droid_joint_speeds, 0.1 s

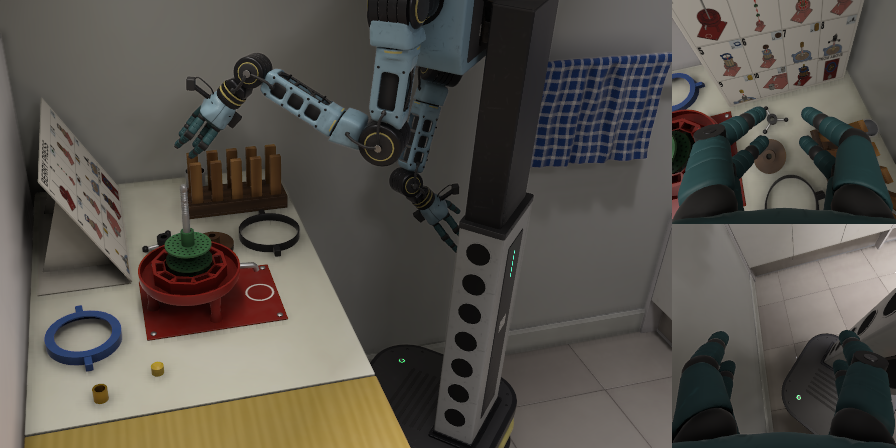R joints 16 -6 -126 22 -103 63 119, 45 -189 699, -51 -47 -72, -56 82 -13, 112, tips 19 -66 131, 19 66 131, -19 66 131, -19 -66 131. L joints -5 0 11 119 -11 -76 107, 486 362 1067, 57 31 -76, 48 -88 0, 36, tips 19 26 131, 19 -26 131, -19 -25 131, -19 26 132. Torso joints 920. Base. Camera -548 1636 1857, 40 -76 -52, -88 -48 3

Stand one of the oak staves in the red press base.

[-0.01, -0.01, 0.00, -0.02, 0.00, 0.00, -0.01, 0.00, 0.000, 0.000, 0.000, 0.000, 0.000, 0.000, 0.000, 0.000, 0.000, 0.000, 0.000, 0.000, 0.51, -0.37, -0.24, -0.92, -0.78, 0.06, 0.74, 0.68, 0.000, 0.000, 0.000, 0.000, 0.000, 0.000, 0.000, 0.000, 0.000, 0.000, 0.000, 0.000, 0.001, 0.000, 0.000, 0.00]
